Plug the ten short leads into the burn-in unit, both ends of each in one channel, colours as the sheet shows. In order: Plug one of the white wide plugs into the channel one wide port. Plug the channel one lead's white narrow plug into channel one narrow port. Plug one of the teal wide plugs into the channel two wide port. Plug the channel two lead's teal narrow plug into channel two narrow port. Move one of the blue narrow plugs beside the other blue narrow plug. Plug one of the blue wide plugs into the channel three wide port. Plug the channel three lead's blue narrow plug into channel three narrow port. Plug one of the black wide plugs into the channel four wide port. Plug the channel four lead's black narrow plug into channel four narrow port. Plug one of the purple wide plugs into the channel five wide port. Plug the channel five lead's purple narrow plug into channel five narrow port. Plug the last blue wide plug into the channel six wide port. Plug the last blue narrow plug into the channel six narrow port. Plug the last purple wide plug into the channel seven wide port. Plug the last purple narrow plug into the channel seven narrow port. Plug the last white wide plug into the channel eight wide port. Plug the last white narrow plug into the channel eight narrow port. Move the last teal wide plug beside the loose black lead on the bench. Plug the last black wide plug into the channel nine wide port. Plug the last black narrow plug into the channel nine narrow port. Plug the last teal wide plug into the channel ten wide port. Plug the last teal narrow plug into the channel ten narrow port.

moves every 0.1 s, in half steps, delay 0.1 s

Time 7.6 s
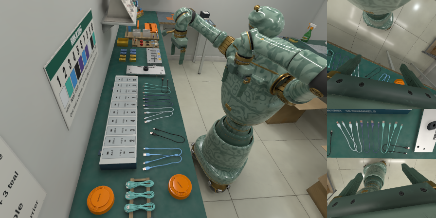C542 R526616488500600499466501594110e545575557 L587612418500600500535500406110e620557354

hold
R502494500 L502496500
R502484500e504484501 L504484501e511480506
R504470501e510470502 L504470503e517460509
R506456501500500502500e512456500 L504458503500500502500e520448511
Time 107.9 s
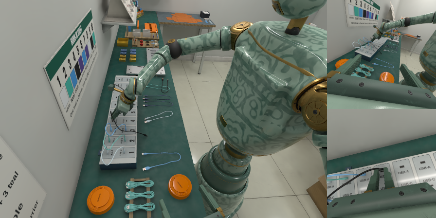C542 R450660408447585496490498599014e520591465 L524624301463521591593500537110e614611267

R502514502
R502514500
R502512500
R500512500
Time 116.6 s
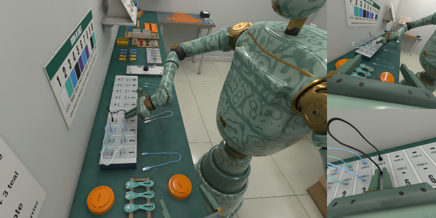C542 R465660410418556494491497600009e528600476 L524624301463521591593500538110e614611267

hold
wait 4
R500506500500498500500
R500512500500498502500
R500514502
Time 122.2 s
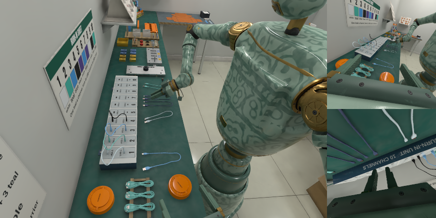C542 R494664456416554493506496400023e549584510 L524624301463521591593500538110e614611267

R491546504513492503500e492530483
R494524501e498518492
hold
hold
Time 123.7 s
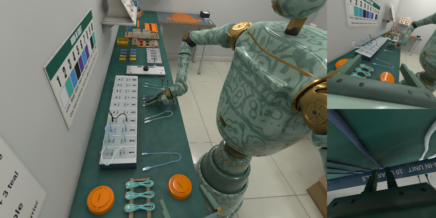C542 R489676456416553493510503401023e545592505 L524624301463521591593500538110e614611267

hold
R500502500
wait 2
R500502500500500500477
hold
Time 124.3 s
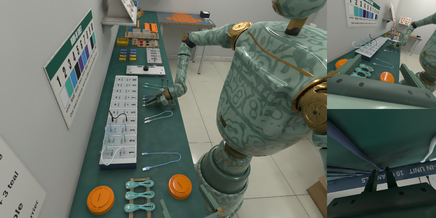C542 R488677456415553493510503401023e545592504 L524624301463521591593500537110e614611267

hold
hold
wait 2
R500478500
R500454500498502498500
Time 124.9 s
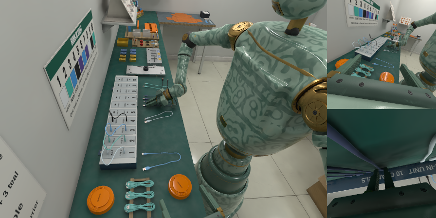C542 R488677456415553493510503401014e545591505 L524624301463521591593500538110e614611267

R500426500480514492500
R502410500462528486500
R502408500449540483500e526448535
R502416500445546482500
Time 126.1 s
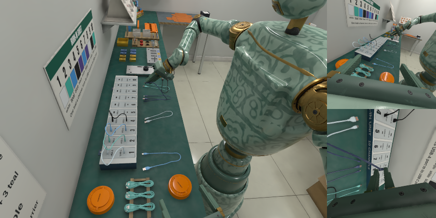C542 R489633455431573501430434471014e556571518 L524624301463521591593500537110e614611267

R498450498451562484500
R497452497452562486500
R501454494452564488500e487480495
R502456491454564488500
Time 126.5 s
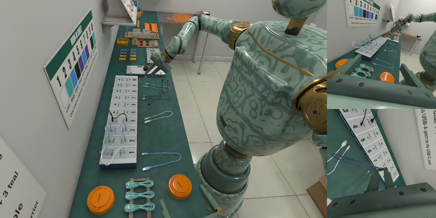C542 R489622455439579503424441528014e554568517 L524624301463521591593500537110e614611267

R503458487454566488500
R504464481454566488500
R509470469455566490500
R515478458455566492500
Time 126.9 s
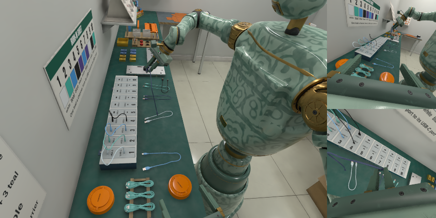C542 R489614451446584503447463576014e549565514 L524624301463521591593500537110e614611267

R525502437455560494500
R530530423458554497500
R529572436467538501500
R517606459479522505500e481550480
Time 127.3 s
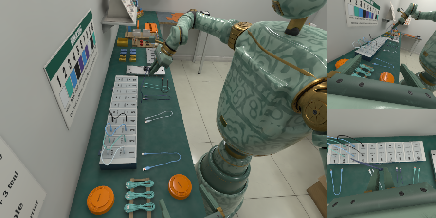C542 R493615440449586500480488597014e542567509 L524624301463521591593500538110e614611267

R504622481489510505500e493558485
R486624491495504505500e496562484
R460618488497500505500e490556474
R435604484499498504500e479548462
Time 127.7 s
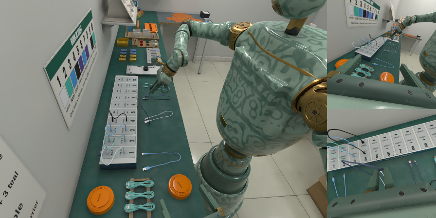C542 R493642434445584497491497600014e538581503 L524624301463521591593500538110e614611267

R407574480e467532452
R388546476e458518442
R377518473500500498500
R375504473
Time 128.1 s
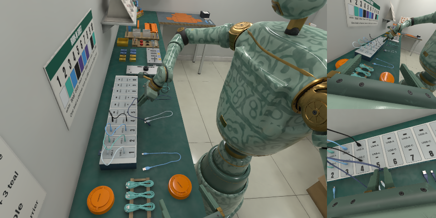C542 R476656430445583497490497599014e532585494 L524624301463521591593500538110e614611267

R386504479500500498500
R408510484502498498500
R436512490
R462512496
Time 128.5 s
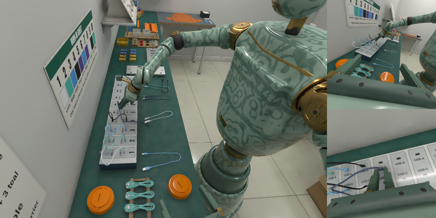C542 R454658425447585497490497599014e524586480 L524624301463521591593500538110e614611267

R484508502
R495502503
hold
hold
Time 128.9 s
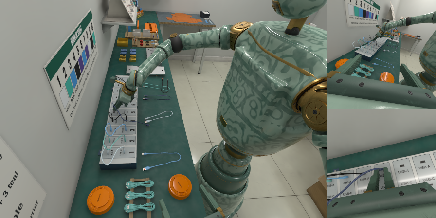C542 R449660424447585497490497599014e523588476 L524624301463521591593500537110e614611267

hold
hold
hold
hold
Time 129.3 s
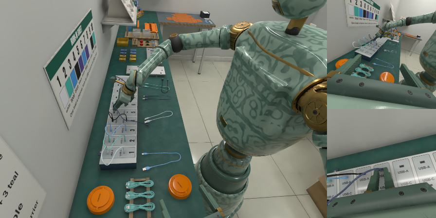C542 R449660424447585497490497599014e523588476 L524624301463521591593500538110e614611267

hold
hold
hold
hold
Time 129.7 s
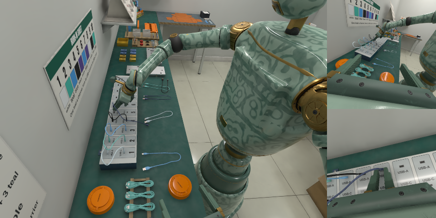C542 R449660425447585497490497599014e523588476 L524624301463521591593500537110e614611267

hold
hold
hold
hold
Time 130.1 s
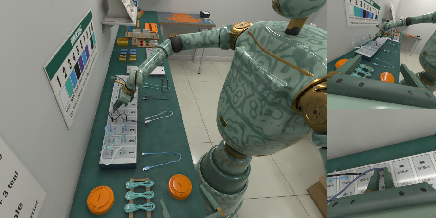C542 R449660425447585497490497599014e523588477 L524624301463521591593500537110e614611267

hold
hold
R502504500496500501500
R502510500494502499500
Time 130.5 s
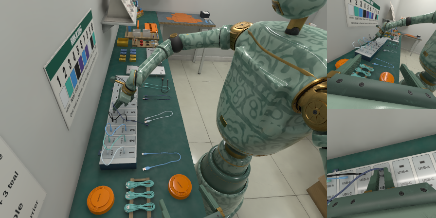C542 R449660424447585497490497599014e523588477 L524624301463521591593500537110e614611267

R500514500
R500514500
R500512500
R502512500
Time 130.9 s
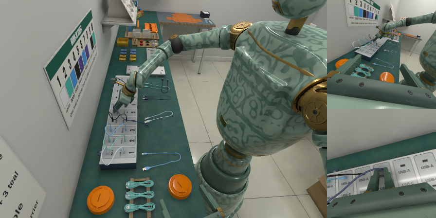C542 R449663424447585495490500600014e523589476 L524624301463521591593500537110e614611267

hold
hold
hold
R500510500
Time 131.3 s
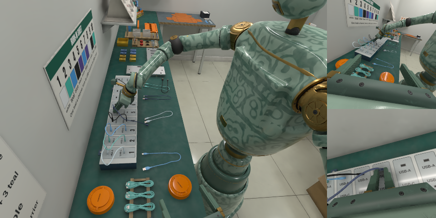C542 R449664424447584495491500600014e523590476 L524624301463521591593500537110e614611267

R500516500
R500520500e498502492
R500524500
R500524500
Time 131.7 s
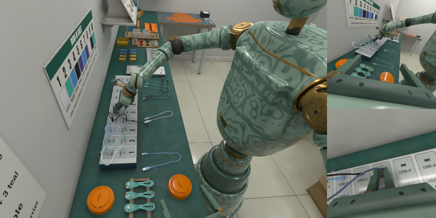C542 R449665424446584495490500600014e523590475 L524624301463521591593500537110e614611267

R500526500
R500528502
R500526502
R502514502
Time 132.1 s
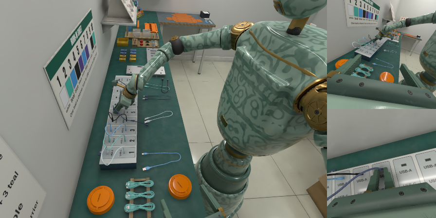C542 R449666424445583495490500600014e523591475 L524624301463521591593500537110e614611267

R502502502
R502500500
hold
hold
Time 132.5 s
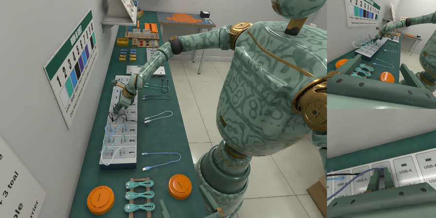C542 R449666424447585495490500600014e523590476 L524624301463521591593500538110e614611267

hold
R502500500500500500510
R502500500500500500509
R502496502
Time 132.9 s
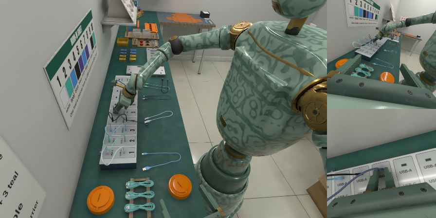C542 R449666424447585495490500600024e523590475 L524624301463521591593500537110e614611267

R509480502
R517456504
R530426505
R542406505502500498500
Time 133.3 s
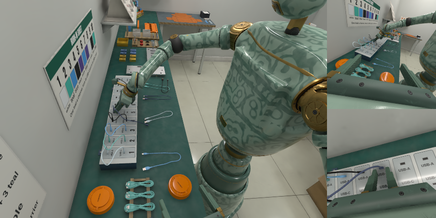C542 R451662425447585495490500600023e523588478 L524624301463521591593500537110e614611267

R567416495506496490500e502448536
R589442484512492481500
R605486474516488470500
R614520468518484463500
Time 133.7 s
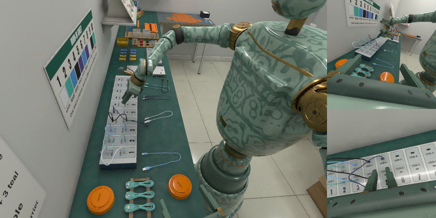C542 R466645423454589498487496599023e524578485 L524624301463521591593500537110e614611267

R615544464518482461500
R607554463516482462500
R583562469513486466500
R556562477509490475500
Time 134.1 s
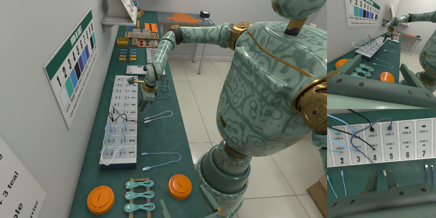C542 R486652416476597503474490596023e521579480 L524624301463521591593500537110e614611267

R528552487505494485500
R507534494
R500518498
hold
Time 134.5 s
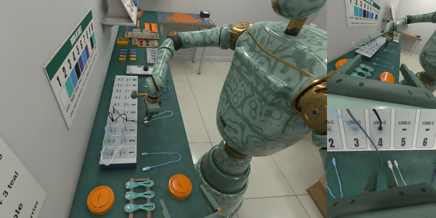C542 R493664413488599507468490594023e520585474 L524624301463521591593500537110e614611267

hold
hold
hold
R495516505494494493496
R492534508489490488500
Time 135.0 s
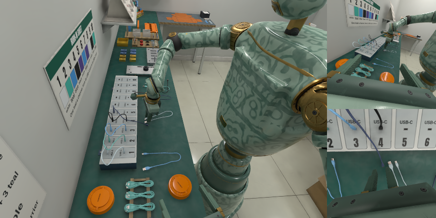C542 R493664413488599506468490594023e520585474 L524624301463521591593500537110e614611267

R492550508490492490500
R495554505493496495500
R498544500
R498528500
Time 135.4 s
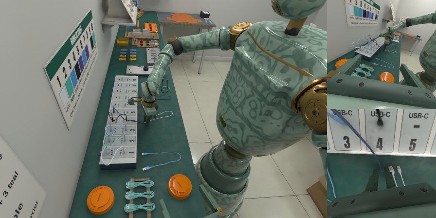C542 R491675414495600500463498593019e523591474 L524624301463521591593500538110e614611267

R500512500
R500504500
hold
hold
R502498500500500500481
